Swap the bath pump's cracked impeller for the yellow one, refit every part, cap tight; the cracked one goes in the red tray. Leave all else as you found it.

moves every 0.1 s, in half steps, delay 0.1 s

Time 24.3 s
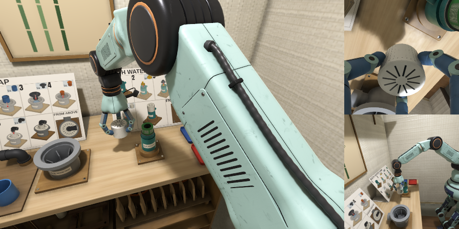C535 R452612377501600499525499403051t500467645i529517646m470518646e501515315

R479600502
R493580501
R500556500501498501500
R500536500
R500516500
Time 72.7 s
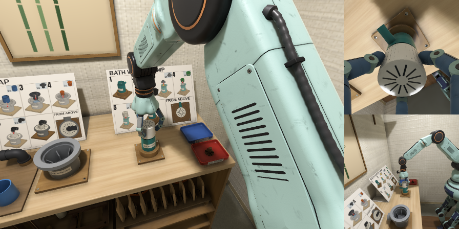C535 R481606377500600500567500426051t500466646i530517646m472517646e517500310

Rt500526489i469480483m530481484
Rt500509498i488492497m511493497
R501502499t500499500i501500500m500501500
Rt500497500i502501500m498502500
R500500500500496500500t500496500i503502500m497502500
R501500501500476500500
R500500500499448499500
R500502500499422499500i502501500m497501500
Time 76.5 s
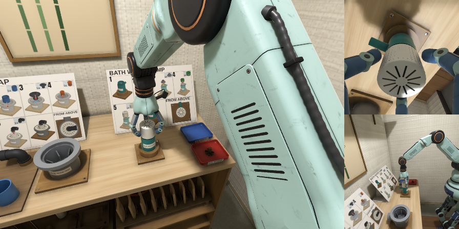C535 R481606377500600500525500403064t500460646i535520646m466520646e517500310

hold
Rt500504500i496498500m504498500
hold
Ri496498500
Rt500504500i496498500m503498500
Ri496498500m499500500
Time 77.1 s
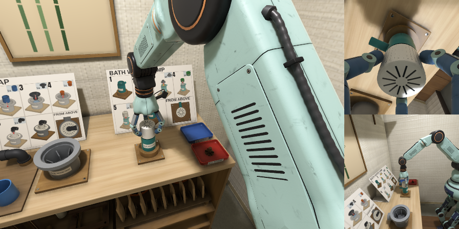C535 R482606377500600500525500403054t500465646i530517647m469518646e517500310

Rt500505499i492495498m508496498
Rt500518494i476486490m524486490
Rt500530487i463479478m538478479
R500500500500504500500t500533485i461477474m540477475
R500500500500526500500t500532485
R500498500500552500500i461478475m538477476
R500498500500580500500
R500500500501598501500
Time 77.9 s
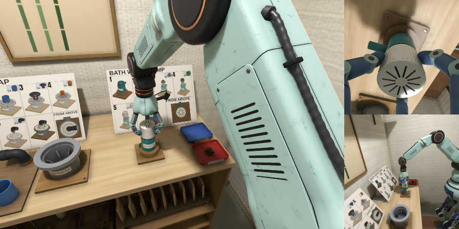C535 R481606377500600500497500400051t500466645i529516646m471517646e517500310

R500500500503606500500
R500498500501608499500
R500498500500608500500
R500500500501610501500
R500498500503610500500
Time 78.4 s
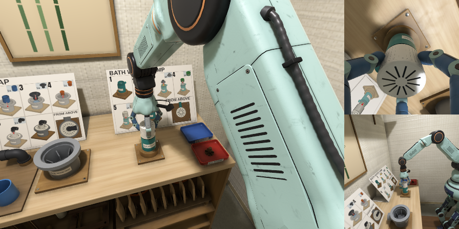C535 R481606377500600500414500449051t500466645i529517646m471517646e517500310

R500498500501610499500
R500500500500610500500
R501500501501608501500
R501498501503610500500
R500498500501610499500
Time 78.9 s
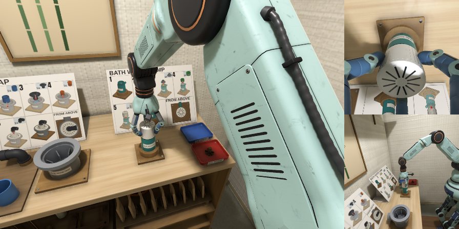C535 R481607377499600500413500549051t500466645i529516646m471517646e517500310

R500500500500608500500
R500500500500608500500
R501498499501610499500
R501498499501610499500
R500500500501608499500
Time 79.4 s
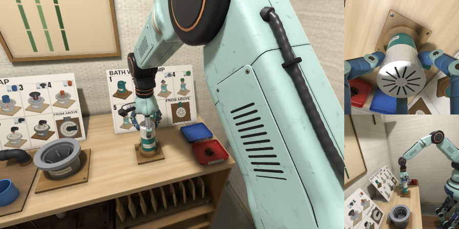C535 R481607377500600500498500600051t500466645i529517646m471517646e517500310

R500498500501608499500
R501498499503610500500
R501500499503608500500
R501498499500612500500
R500498500500610500500i461479476m537476476
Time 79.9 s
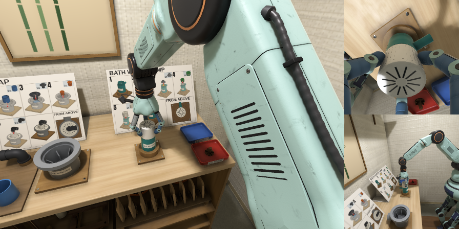C535 R481607377500600500585500553051t500466645i529517646m471517646e517500310

R500500500501608499500
R501498499501608499500
R500498500500606500500
R500500500500602500500
R500498500501584499500
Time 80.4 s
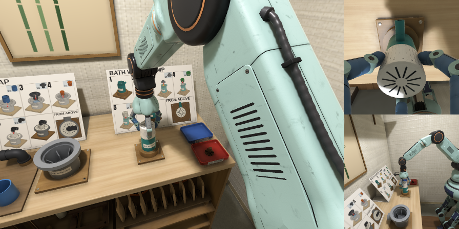C535 R481607377500600500590500456051t500466645i528517646m471517646e517500310

R500498500501562499500
R500498500500532500500
R500498500500510500500
hold
hold
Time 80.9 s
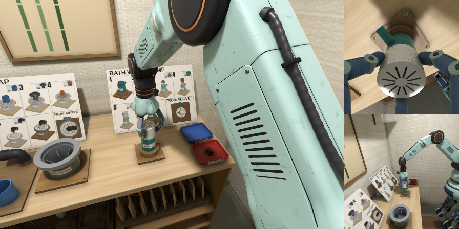C535 R481607377500600500567500425051t500466645i528517646m471517646e517500310

R500498500500500500500
hold
hold
R500496500
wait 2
Rt500517495i478488491m522487491
R500494500t500499500i499500500m501500500
Rt500498500i502501500m498501500
R500494500500496500500t500496500i503502500m497502500
R500496500500478500500
